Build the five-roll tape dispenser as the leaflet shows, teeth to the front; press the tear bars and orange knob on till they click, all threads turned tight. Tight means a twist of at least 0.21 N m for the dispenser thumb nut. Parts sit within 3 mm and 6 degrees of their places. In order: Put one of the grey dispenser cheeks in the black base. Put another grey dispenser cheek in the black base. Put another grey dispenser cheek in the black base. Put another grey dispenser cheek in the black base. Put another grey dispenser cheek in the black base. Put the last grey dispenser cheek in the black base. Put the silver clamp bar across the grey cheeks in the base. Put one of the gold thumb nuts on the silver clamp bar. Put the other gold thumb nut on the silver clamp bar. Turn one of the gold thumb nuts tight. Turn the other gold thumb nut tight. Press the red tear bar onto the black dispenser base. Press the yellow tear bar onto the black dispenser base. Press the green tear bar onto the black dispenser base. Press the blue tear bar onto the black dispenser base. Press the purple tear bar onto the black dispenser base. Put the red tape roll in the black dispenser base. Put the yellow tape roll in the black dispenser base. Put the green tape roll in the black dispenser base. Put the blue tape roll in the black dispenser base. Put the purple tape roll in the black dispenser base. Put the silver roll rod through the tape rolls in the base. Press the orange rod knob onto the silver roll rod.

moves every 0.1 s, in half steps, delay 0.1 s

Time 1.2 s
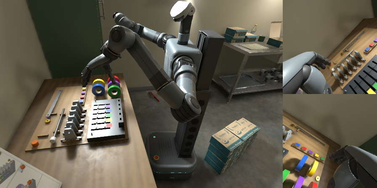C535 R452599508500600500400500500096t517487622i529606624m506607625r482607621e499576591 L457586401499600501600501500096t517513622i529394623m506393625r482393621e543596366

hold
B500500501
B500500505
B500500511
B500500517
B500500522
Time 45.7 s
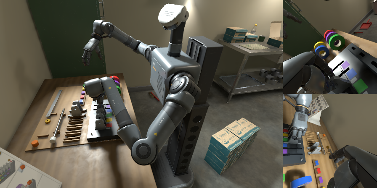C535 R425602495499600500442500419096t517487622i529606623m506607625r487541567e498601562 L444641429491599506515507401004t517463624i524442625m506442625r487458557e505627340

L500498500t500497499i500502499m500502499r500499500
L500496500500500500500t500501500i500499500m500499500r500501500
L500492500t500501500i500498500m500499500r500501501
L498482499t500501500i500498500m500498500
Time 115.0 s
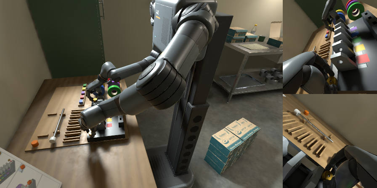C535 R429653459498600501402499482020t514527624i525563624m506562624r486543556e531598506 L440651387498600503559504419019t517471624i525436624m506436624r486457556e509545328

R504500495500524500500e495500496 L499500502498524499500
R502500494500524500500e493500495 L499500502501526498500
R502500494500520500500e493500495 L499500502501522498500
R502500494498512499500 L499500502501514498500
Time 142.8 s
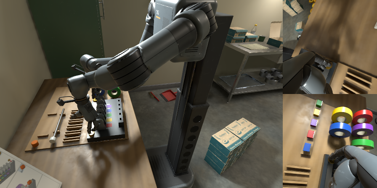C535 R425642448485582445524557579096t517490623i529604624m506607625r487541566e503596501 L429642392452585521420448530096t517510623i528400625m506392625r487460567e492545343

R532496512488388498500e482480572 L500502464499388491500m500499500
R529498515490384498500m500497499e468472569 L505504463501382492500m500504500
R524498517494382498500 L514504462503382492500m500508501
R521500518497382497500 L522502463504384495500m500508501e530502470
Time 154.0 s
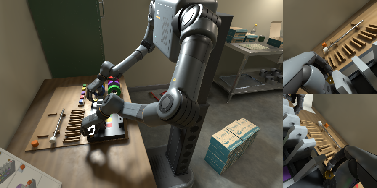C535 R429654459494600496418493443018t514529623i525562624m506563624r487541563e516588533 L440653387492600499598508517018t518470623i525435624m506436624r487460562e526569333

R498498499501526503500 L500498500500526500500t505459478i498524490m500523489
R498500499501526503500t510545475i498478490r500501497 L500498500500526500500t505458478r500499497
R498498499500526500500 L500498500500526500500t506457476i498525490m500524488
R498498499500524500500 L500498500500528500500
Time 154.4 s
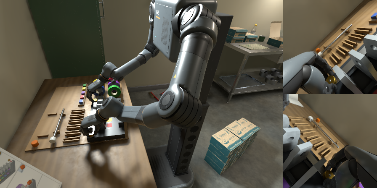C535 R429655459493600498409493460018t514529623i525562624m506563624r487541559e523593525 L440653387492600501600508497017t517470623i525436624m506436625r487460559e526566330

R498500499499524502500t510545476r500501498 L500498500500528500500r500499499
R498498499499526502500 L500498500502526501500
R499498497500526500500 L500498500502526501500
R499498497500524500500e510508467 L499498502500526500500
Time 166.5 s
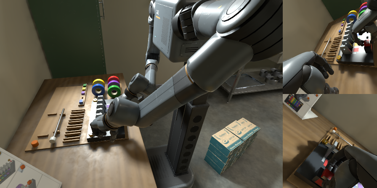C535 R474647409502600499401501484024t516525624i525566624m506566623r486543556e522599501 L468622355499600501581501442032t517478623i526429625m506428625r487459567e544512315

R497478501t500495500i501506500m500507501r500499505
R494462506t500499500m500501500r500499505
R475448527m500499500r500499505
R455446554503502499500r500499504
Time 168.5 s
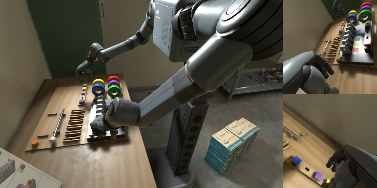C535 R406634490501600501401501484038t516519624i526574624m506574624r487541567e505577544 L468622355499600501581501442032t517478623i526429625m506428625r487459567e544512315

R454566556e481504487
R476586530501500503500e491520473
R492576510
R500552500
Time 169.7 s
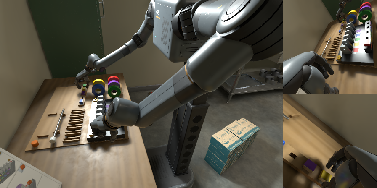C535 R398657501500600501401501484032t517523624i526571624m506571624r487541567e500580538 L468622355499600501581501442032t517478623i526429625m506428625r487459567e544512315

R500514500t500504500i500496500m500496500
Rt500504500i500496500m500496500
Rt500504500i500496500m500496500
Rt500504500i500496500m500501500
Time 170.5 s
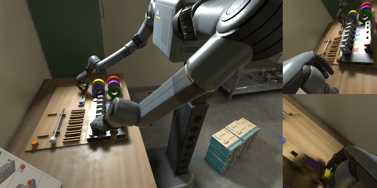C535 R398659501500600501401500484019t516529623i525564625m506565624r487541566e500581537 L468622355499600501581501442032t517478623i526429625m506428625r487459567e544512315

R503434499i499482493r500500497
R506412496m500483493r500500497
R520404480r500500497
R538414459t506535484r500500497e513480528
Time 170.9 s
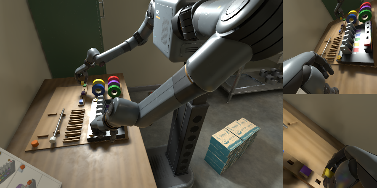C535 R398643500499600501401499485017t516531623i525564624m506565624r487541562e501577542 L468622355499600501581501442032t517478623i526429625m506428625r487459567e544512315

R559446436
R574474420i498481493r500501497
R581492410
R582498408
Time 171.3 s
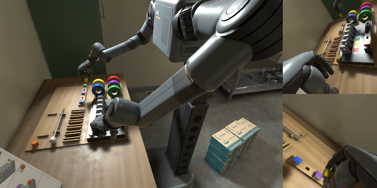C535 R414633483499600501401499484017t516531623i525564624m506565624r487541558e508579544 L468622355499600501581501442032t517478623i526429625m506428625r487459567e544512315

R584502409r500501498
R583502411e524528470
R583500411499500497500
R581500410
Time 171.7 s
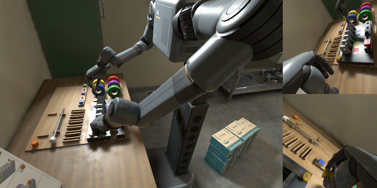C535 R430633465499600501401500484017t516531623i525564624m506565624r486542557e513584539 L468622355499600501581501442032t517478623i526429625m506428625r487459567e544512315

R581502410
R583500411
R583500411e518528451
R583500411e515526448
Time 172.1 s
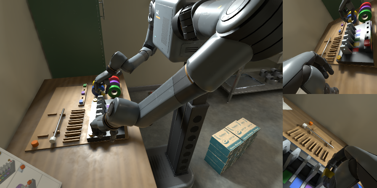C535 R448633446500600501401500485017t516531623i525564624m506565624r486542556e518591528 L468622355499600501581501442032t517478623i526429625m506428625r487459567e544512315

R581500410e517524442
R581504412e518522438
R574520420498498499500
R562536433
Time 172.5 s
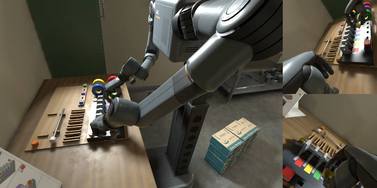C535 R466634426500600501401500484017t516531623i525564624m506565624r486542556e521596515 L468622355499600501581501442032t517478623i526429625m506428625r487459567e544512315

R538542460
R514538486
R502524501
hold
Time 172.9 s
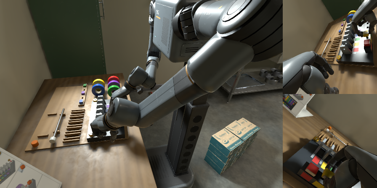C535 R473643419500600500401500484017t516531623i525564624m506565624r486542556e524598509 L468622355499600501581501442032t517478623i526429625m506428625r487459567e544512315

R499502502
Rt507535484
R500500500500502500500t508540479i498478491m500480490
R503500499501506504500t509544475i498476489m500478488
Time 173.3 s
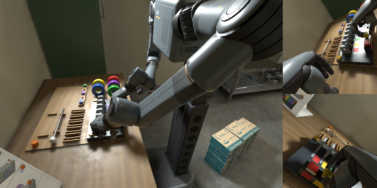C535 R473643419500600500401500484017t516531623i525564624m506565624r486542556e524598509 L468622355499600501581501442032t517478623i526429625m506428625r487459567e544512315

R505502498503510510500t508545474i498475489m500477488
R503506499501508509500
R500510500
R500512500500500500500
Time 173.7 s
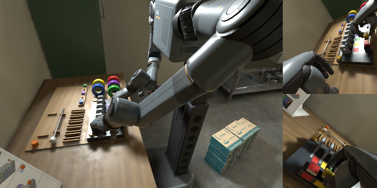C535 R473644419495600501401495489017t517531623i525564624m506564623r486542556e526598508 L468622355499600501581501442032t517478623i526429625m506428625r487459567e544512315

R499512502
R500510500
R500506500
hold
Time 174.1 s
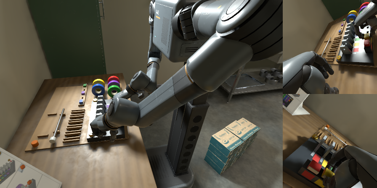C535 R473646419496600501401496489017t517531623i525564624m506564623r486542556e526598508 L468622355499600501581501442032t517478623i526429625m506428625r487459567e544512315

hold
R500510500
R500518500e492500499
R500524500
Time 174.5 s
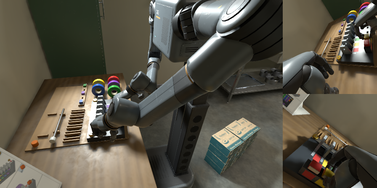C535 R473647419495600501401495489017t516531623i525564624m506564623r486542556e526598508 L468622355499600501581501442032t517478623i526429625m506428625r487459567e544512315

R500532500
R500536500
R500540500t508546474i498476490m500478490
hold
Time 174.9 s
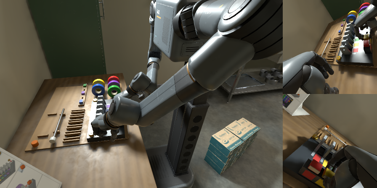C535 R473647419494600500401494489016t516531623i525563624m506564622r486542556e525598508 L468622355499600501581501442032t517478623i526429625m506428625r487459567e544512315

hold
R500530500
R499520502
R500512500
R500504500
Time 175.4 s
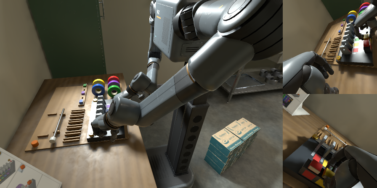C535 R473647419494600500401495489016t516531623i525564624m506564623r486542556e525598508 L468622355499600501581501442032t517478623i526429625m506428625r487459567e544512315

R500500500
R500500500
R500500500
hold
R500500500
hold
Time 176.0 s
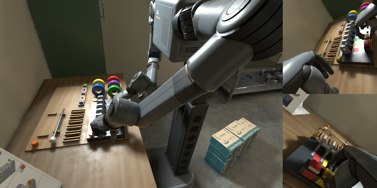C535 R473647419495600501401496489017t516531623i525564624m506564623r486542556e525598508 L468622355499600501581501442032t517478623i526429625m506428625r487459567e545512315

Rt506536483i498481493m500483492
Rt502513496i499493498m500494498
Rt500499500i500501500m500501500
Rt500499500i500501500
Rt500499500i500502500m500502500
R500498500t500499500i500502500m500502500
Rt500494500i501505500m500506500r500499502
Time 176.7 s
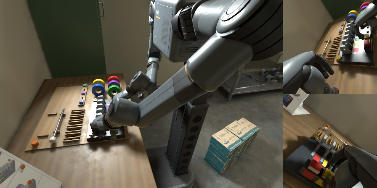C535 R473647419496600501401496489022t516528623i525566625m506567624r486542556e525598508 L468622355499600501581501442032t517478623i526429625m506428625r487459567e544512315

R500496500t500489500i501509500m500509501r500499505
R500492500t501492500i501506500m500507501r500499505
R499478502t501496500m500502500r500499506
R495462507m500499500r500499505
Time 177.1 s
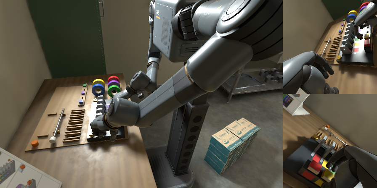C535 R473646419496600501401496489038t516520623i526574625m506575624r487541561e525598508 L468622355499600501581501442032t517478623i526429625m506428625r487459567e544512315

R476448530r500499504e490496522
R454446556501500498500t500501500e482492543
R433464580501498498500r500500501e481484559
R422488593501498498500r500500501e483478570
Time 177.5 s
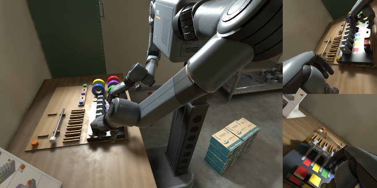C535 R468636425496600501401496489039t517519623i526574625m506574624r487540566e524597513 L468622354499600501581501442032t517478623i526429625m506428625r487459567e544512315

R420500599e484472573
R420500599501498498500e483470570
R420498599e482466566
R418498598e482464562
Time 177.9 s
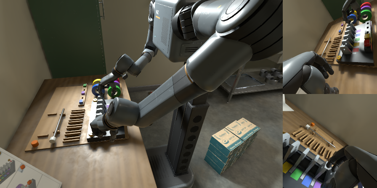C535 R451634446498600501401498487038t517520623i526574625m506574624r487540567e520592528 L468622355499600501581501442032t517478623i526429625m506428625r487459567e544512315

R418500596500500500500e482462555
R418500598501498498500e480460550
R420500599e479458548
R420500599e476458542
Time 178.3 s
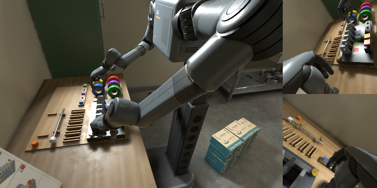C535 R433634467499600501401499486038t517520623i526574625m506574624r487540567e516583540 L468622355499600501581501442032t517478623i526429625m506428625r487459567e544512315

R420500599500498500500
R420500599
R418500598501500498500
R418502596501500498500
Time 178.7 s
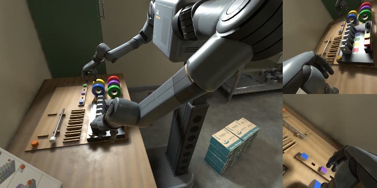C535 R415633489499600501401499485038t517520623i526574625m506574624r487540567e510574549 L468622355499600501581501442032t517478623i526429625m506428625r487459567e544512315

R424516592
R434538582502498501500
R453566560
R473586533500500500500
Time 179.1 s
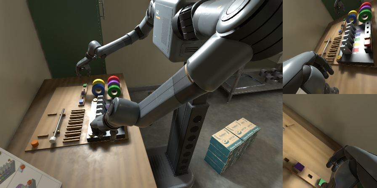C535 R399637509501600501401501484038t517520623i526574625m506574624r487540567e502569550 L468622355499600501581501442032t517478623i526429625m506428625r487459567e544512315

R491578512
R500554500
R503528497
hold
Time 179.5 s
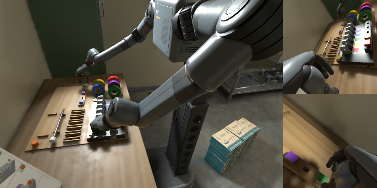C535 R395652514501600501401501484038t517520623i526574625m506574624r487540567e499574544 L468622355499600501581501442032t517478623i526429625m506428625r487459567e544512315

hold
R503502499
R501504498t500502500i500497500m500497500
R500512500t500504500i500495500m500495500
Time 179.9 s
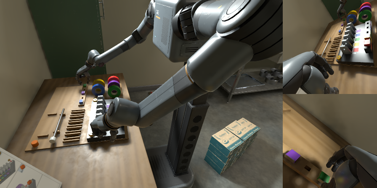C535 R396654514501600501401501484038t517520623i526574625m506574624r487540567e499575544 L468622355499600501581501442032t517478623i526429625m506428625r487459567e544512315

R500520500
R500524500t500504500i500495500m500495500
R500522500t500503500i500495500m500495500
R500514500t500503500i500495500m500495500
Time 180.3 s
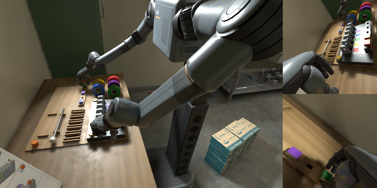C535 R396657514501600501401501484029t517524623i526569625m506569624r487540567e499576542 L468622355499600501581501442032t517478623i526429625m506428625r487459567e544512315

Rt500503500i500495500m500495500
Rt500504500i500495500m500495500
Rt500499500i500495500m500495500
Rt501513497i500494498m500495498r500500499
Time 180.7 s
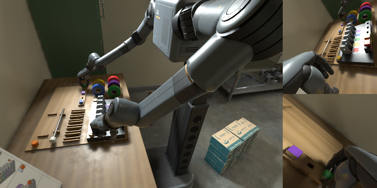C535 R395659513500600501401501484021t517526624i525564625m506563625r487540567e498577541 L468622355499600501581501442032t517478623i526429625m506428625r487459567e544512315

R501500503500502500500t503527491i499487495m500489495r500500497
R501486503t504538484i499482493m500485492
R502464501i499482493r500500497
R501432496t504536484i498480492m500482491r500500497e505468534
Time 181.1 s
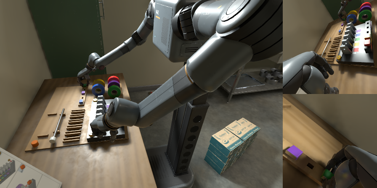C535 R396657514500600501401501485017t517529623i525563625m506562624r487540564e499576543 L468622355499600501581501442032t517478623i526429625m506428625r487459567e544512315

R508410490r500500497
R525410473r500500497
R546426451
R564456430500500500500r500501497
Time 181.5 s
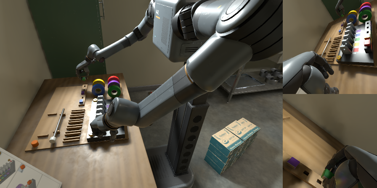C535 R398641511500600501401500485017t516529623i525563625m506562624r487540561e502570549 L468622355499600501581501442032t517478623i526429625m506428625r487459567e544512315

R577482417
R581496410
R581500410500500500500t505535485r500501499
R581500410e533532478
